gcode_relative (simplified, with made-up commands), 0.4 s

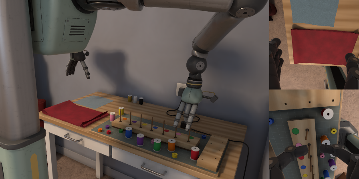R 385 -401 134, -6 0 -100, -100 -2 6, 20, tips 0 -20 129, 23 102 130, 0 18 130, -23 102 129. L 481 318 213, 0 0 -100, 0 -100 0, 126, tips 0 76 145, 23 -74 147, 0 -74 147, -23 -74 147. Base. Camera -423 -632 501, 82 50 -28, 53 -85 3

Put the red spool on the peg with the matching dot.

T1 G91 G1 X-1.2 Y-1.1 Z0.4 A0.0 B0.0 C0.0 S20.2
